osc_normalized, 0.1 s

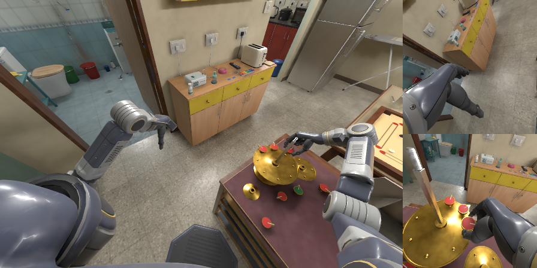R 560 -330 981, -27 36 -89, 79 61 1, 21, tips 15 21 124, 14 71 125, 6 45 63, -10 43 56, -22 42 51. L 442 242 1081, 0 0 -100, -100 0 0, 96, tips 15 12 123, 21 -106 124, 4 -106 125, -13 -107 122, -28 -104 102. Base. Head 12 49. Camera 110 16 1529, 64 14 -76, 21 -98 0

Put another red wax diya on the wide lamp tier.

[-0.002, 0.000, -0.037, -0.003, 0.014, 0.015, 0.87, 0.000, 0.000, 0.000, 0.000, 0.000, 0.000, 0.000, 0.000, 0.000, 0.000, 0.000, 0.000, 0.000, 0.000, 0.000, 0.000, 0.000, 0.000, 0.000, 0.000, 0.000, -1.00, 0.000, 0.000, 0.000, 0.000, 0.000, 0.000, 0.000, 0.000, 0.000, 0.000, 0.000, 0.000, 0.000, 0.000, 0.000, 0.000, 0.000, 0.000, 0.000, 0.000]
